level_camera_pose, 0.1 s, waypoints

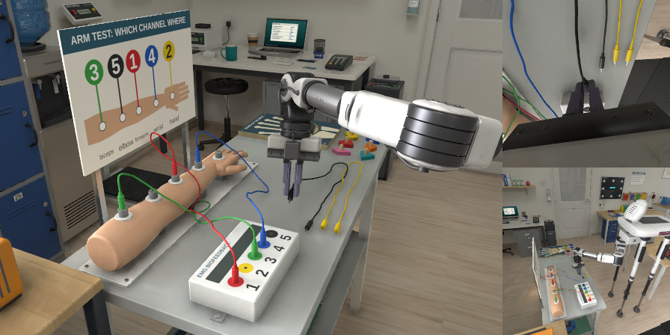R 90 451 848, -5 97 -22, 97 -1 -24, 11. Base. Camera 540, 0 42 91, 100 0 0
R522613462495597478597499476011 B500500500

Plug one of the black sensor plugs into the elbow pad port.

R520605462500599489599499489000
